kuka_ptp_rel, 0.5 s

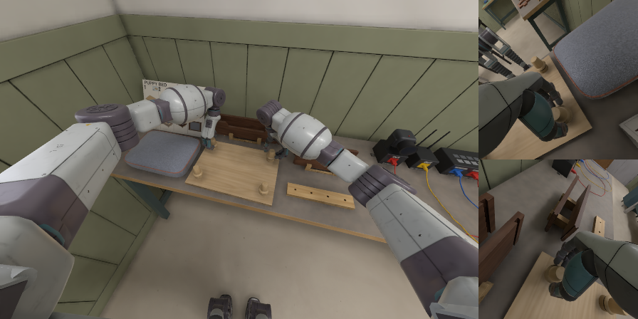R joints 65 24 -61 83 46 -114 148, 720 -118 900, 6 28 -96, -21 -93 -29, 44, tips 21 26 153, 34 91 155, 8 90 155. L joints 85 26 -89 58 89 -97 -159, 784 217 895, 27 -6 -96, 94 -20 28, 44, tips 22 -26 153, 34 -90 154, 9 -91 155. Torso joints 550. Base. Head 5 50. Camera 129 7 1526, 64 6 -77, 9 -100 0

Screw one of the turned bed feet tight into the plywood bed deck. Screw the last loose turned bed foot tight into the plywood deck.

R: PTP_REL {A1 3.93, A2 6.77, A3 -9.12, A4 6.78, A5 -1.63, A6 15.92, A7 -40.57}
R: GRIP(44.6)
R: SET_middle({middle_x 0.9, middle_y 0.4, middle_z 0.0})
L: PTP_REL {A1 -2.97, A2 1.30, A3 6.84, A4 -2.33, A5 6.08, A6 6.94, A7 40.44}
L: GRIP(44.4)
